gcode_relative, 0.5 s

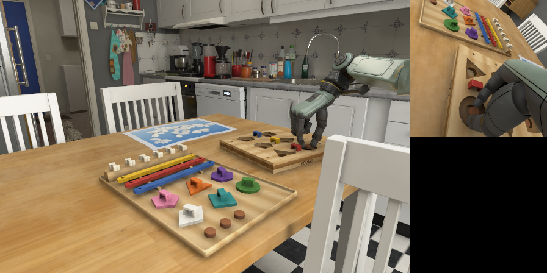R 372 -267 49, 0 0 -100, 88 48 0, 7, tips 19 36 149, 21 72 151, 8 52 86, -13 49 76. Camera 376 633 321, 34 -90 -28, -94 -35 -2

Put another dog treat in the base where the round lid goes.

G91 G1 X0.0 Y0.0 Z0.0 A0.0 B0.0 C0.0 S11.5
M100 (thumb) -0.2 -5.3 0.2
M100 (index) -0.5 4.7 0.2
